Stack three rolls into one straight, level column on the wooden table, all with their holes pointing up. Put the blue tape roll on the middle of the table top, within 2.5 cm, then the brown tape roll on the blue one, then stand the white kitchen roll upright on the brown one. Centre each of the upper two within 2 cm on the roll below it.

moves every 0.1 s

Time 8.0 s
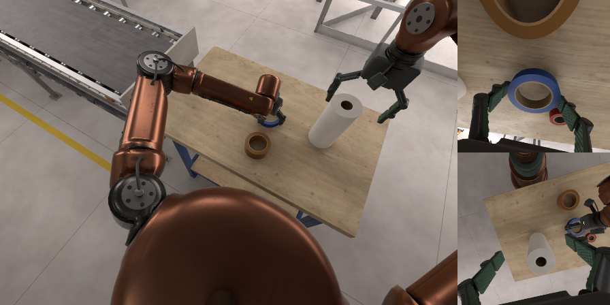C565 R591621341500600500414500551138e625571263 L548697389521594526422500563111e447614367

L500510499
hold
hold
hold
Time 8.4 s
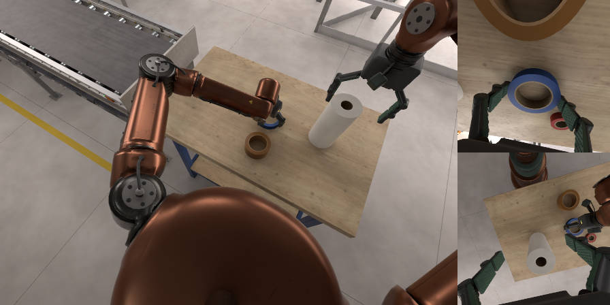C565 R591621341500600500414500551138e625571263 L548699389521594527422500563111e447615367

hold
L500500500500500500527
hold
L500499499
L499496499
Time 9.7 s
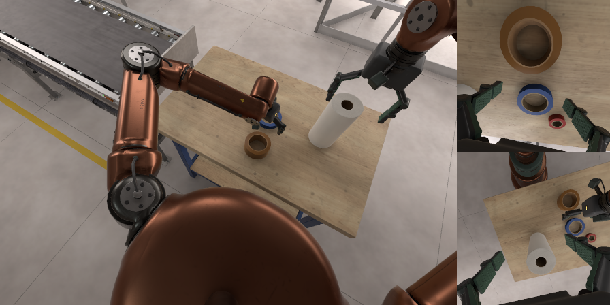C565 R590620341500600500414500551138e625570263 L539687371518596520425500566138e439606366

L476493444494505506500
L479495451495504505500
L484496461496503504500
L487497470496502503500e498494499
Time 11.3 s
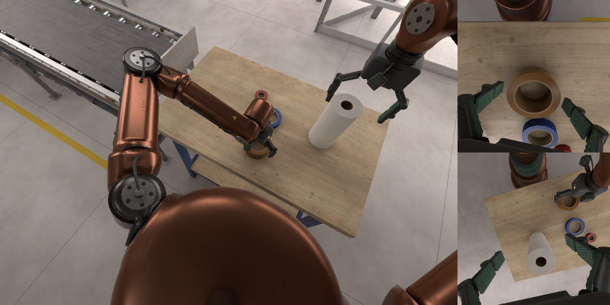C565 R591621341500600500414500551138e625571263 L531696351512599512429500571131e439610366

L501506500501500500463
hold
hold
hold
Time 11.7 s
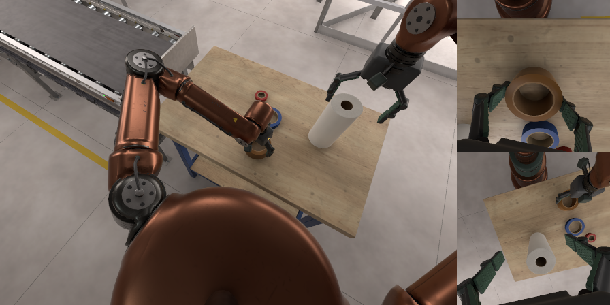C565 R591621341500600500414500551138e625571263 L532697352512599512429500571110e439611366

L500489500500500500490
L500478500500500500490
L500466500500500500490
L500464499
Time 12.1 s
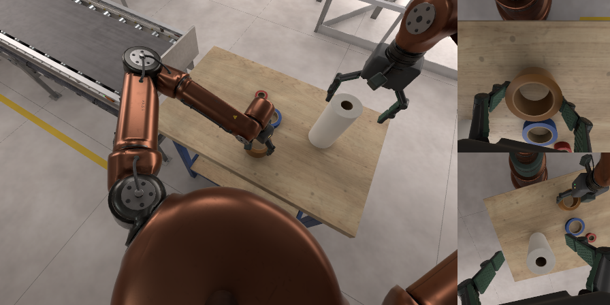C565 R591621341500600500414500551138e625571263 L531692352512598512429500571110e439608366

L500473500e499479499
L500485500e500487499
hold
hold
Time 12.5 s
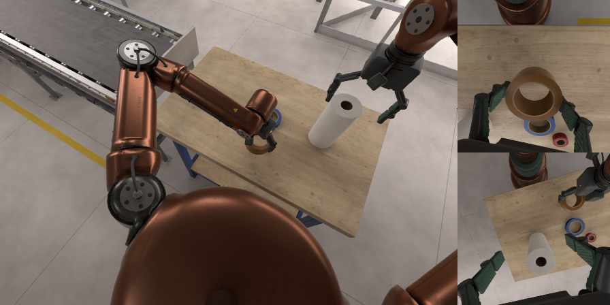C565 R591622341500600500414500551138e625571263 L532686352512599512429500571110e438604366

hold
hold
L500499500
hold
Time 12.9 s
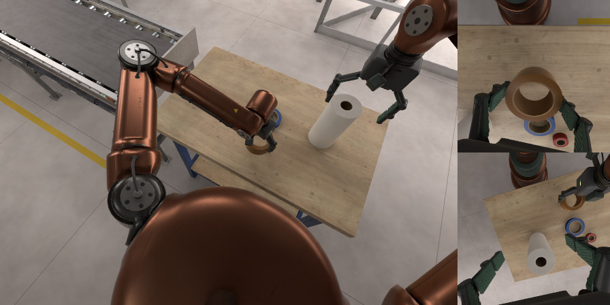C565 R591622341500600500414500551138e626571263 L532687352512599512429500571110e439604366

hold
hold
L504498511500499500500
L510498523500498500500
L517497539500497500500
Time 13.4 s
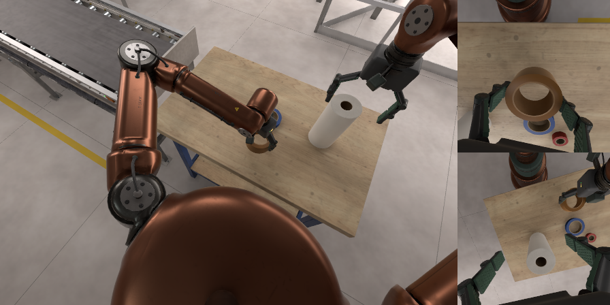C565 R591622342500600500414500551138e626571263 L533686355512599512429500570110e439604366

L522496550500496499500
L525495559500495499500
L527495563501495499500e523500502
L526498563501495500500e527501502
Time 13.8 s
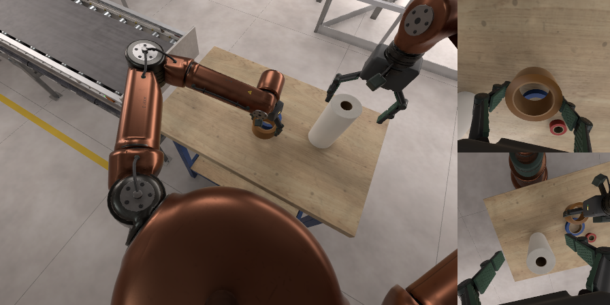C565 R591622341500600500414500551138e626571263 L541685372511599512425501567109e445605366

L525502557501496500500e527504501
L519510544501497499500e522508501
L513516529
L506520514
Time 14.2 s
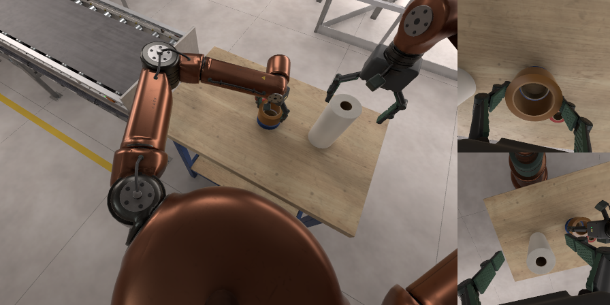C565 R591623342500600500414500551138e626571263 L548688389511599512423501564110e453607367

L502517505
L500511501
hold
hold
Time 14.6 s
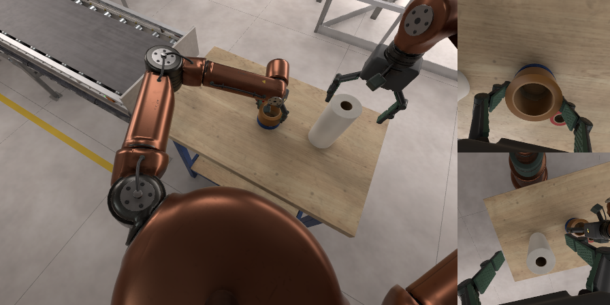C565 R591622342500600500414500551138e626571263 L548692390511598513423500563110e454609367

hold
R502505501503498499500 L499501499500499500528
R505511501507495499500
R509517502512492498500 L499500499
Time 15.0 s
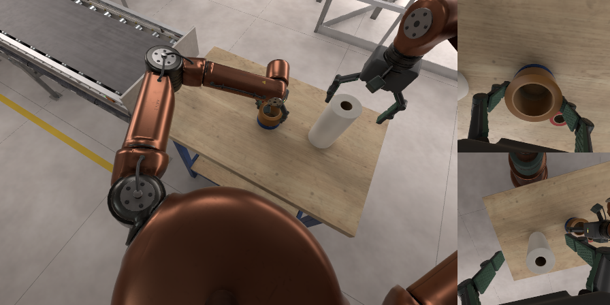C565 R591624342501600503413499549138e627572262 L548693390511598514422500563115e454609367

R512521502515489497500 L500496499
R513523502518487496500 L499488498
R513524503519486496500 L496478496
R513524503520486496500 L489466492
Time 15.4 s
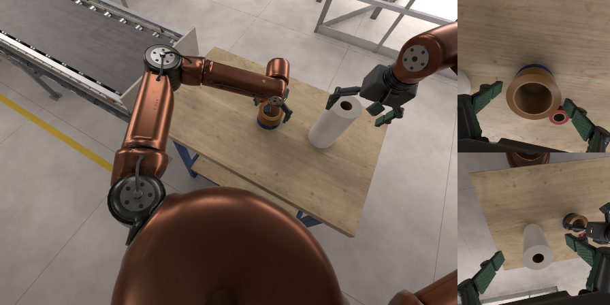C565 R595631343503598521407495537138e634576252 L548690390511598514422500563138e453608367

R512523503521486496500 L479459487
R512523502521485496500 L465462481
R511523502520485496500 L452470476
R511522503520485497500 L442480472e444480490
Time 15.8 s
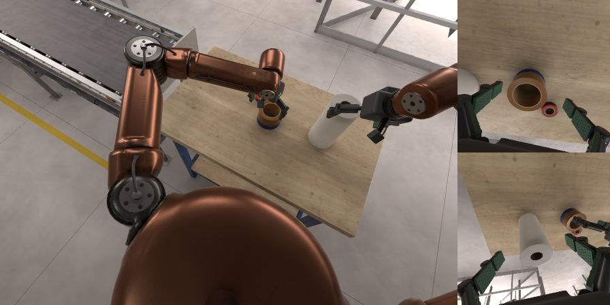C565 R599639344502590544402493519138e642582240 L538678385511598514422500563138e442601366

R512522503520486497500 L438485471e439482486
R513524503521486497500 L437488470e440482482
R513524502520486496500 L437489470e440484478
R512523502519487496500 L437490470e440484474
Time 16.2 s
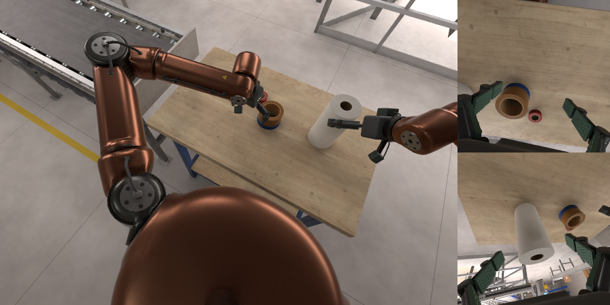C565 R604647345497578563400495501138e647590228 L518673375512598515422500563138e422596361

R511521502516489497500 L437490471e440483469
R509517502513491498500 L443490474
R507514501510493498500 L450491477
R505509500507496499500 L462493482
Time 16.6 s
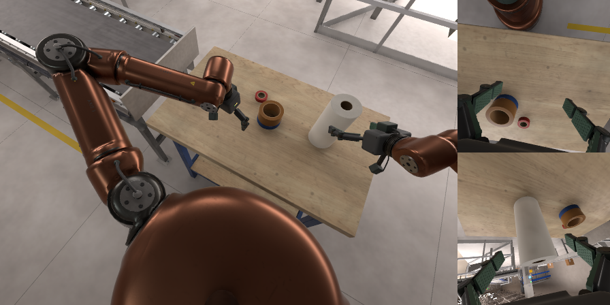C565 R607653346491567574401499489138e649595219 L499669366512598514422500563138e403590351

L472495486e474502482
L481497491e481512489
L489499495
hold
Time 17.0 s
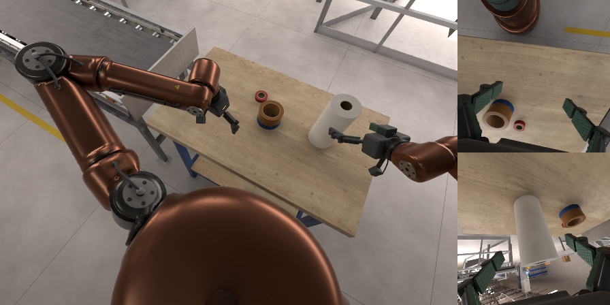C565 R607654346490564576401500487138e650597218 L491668363511598514422500563138e395591345

hold
hold
hold
R499508510
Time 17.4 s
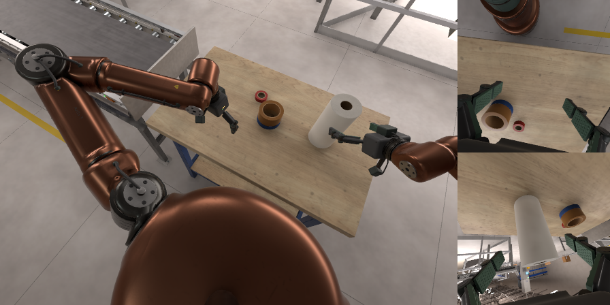C565 R607654346490564576401500488138e650597218 L491668363511598514422500563138e395592345

R497517521e499508524
R496530534 L500500500
R494536542
R494537543
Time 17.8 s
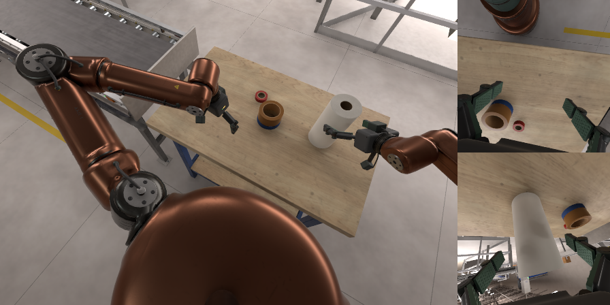C565 R607662355490564576401500487138e649601227 L491668363511598514422500563138e395592345

R494534540500500499500
R496529533
R497523526500500499463
R498515518
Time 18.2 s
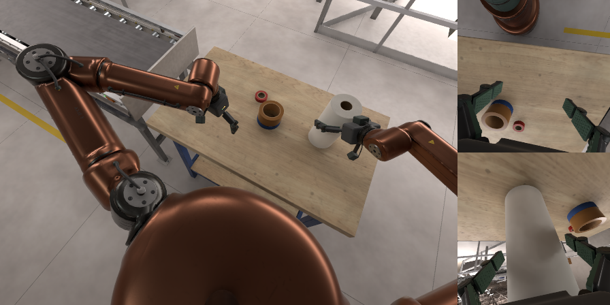C565 R605672367490565576401500487137e646608240 L491668363511598514422500563138e395592345

R498508511
hold
hold
R500500500
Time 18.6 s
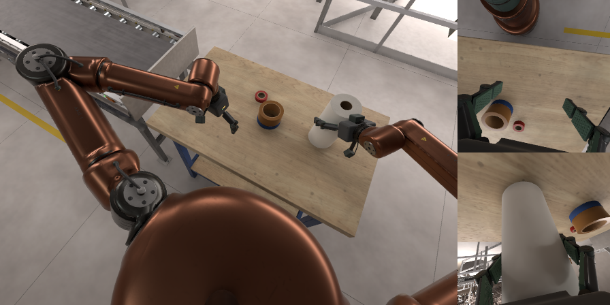C565 R605674370490565576401500487110e645610243 L491668363511598514422500563138e395592345

hold
hold
hold
R500493500
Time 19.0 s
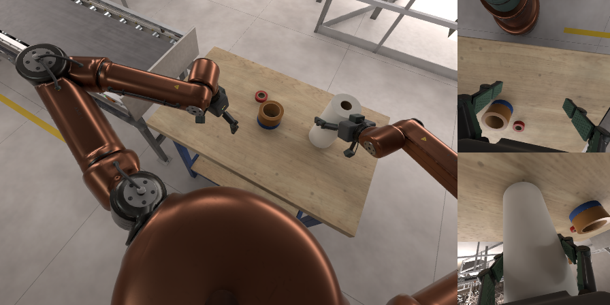C565 R605674370490565576401500487104e645610243 L491668363511598514422500563138e395592346

R500484500
R500473500
R500465500
R499465499
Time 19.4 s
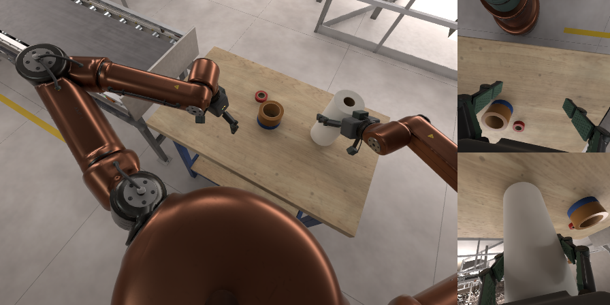C565 R605668370491565576401500487103e646607242 L491668363511598514422500563138e395592345

R500469499
R500478500
hold
hold
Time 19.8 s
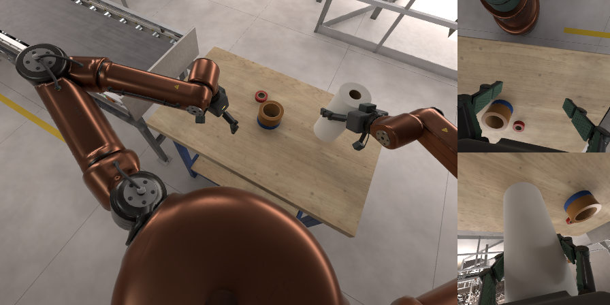C565 R605660370491565576401500487102e646603241 L491668363511598514422500563138e395592345

hold
hold
R489497504
R478495508
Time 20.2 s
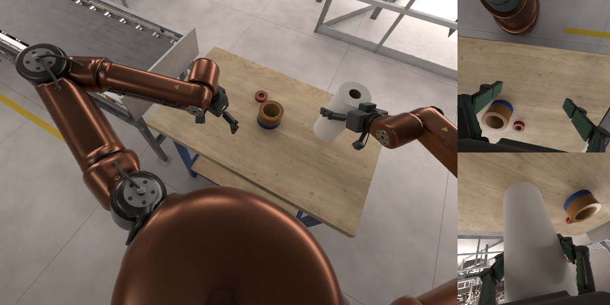C565 R603659370490565576401500487102e645603241 L491668363511598514422500563138e395592346

R462492515500501500500e488491529
R453490520500502500500
R444488524500503500500
R440486526500503500500
